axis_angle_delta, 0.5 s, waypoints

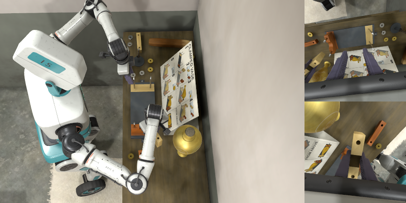R 410 -237 203, -1 0 -100, -98 -20 1, 26. L 386 25 330, 16 -6 -99, 31 95 0, 46. Base. Camera 199 -742 1769, 15 39 -91, 94 -34 2

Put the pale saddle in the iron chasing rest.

right position: 3.6 14.0 4.3; rotation: 0.02 -0.01 1.00 30.1; gripper: 0.0
left position: 0.0 13.5 -5.7; rotation: 0.43 0.90 -0.04 1.8
base: 0.0 0.0 0.0
